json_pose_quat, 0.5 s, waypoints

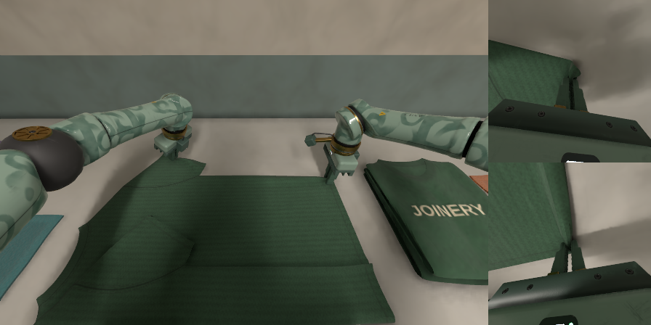R 590 -258 815, -1 0 -100, 100 -1 -1, 8. L 690 239 817, 18 29 -94, 86 -51 0, 5. Base. Head 0 45. Camera 182 0 1292, 71 0 -71, 0 -100 0
{"right": {"position": [0.590, -0.258, 0.815], "rotation": [0.005, -0.709, -0.705, 0.002], "gripper": 0.008}, "left": {"position": [0.690, 0.239, 0.817], "rotation": [0.085, -0.855, -0.488, -0.152], "gripper": 0.005}, "base": [0.000, 0.000, 0.000], "head": [-0.001, 0.785]}

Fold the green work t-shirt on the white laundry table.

{"right": {"position": [0.586, -0.258, 0.821], "rotation": [0.001, -0.709, -0.706, 0.002], "gripper": 0.005}, "left": {"position": [0.684, 0.239, 0.828], "rotation": [0.071, -0.847, -0.506, -0.145], "gripper": 0.007}, "head": [-0.001, 0.788]}
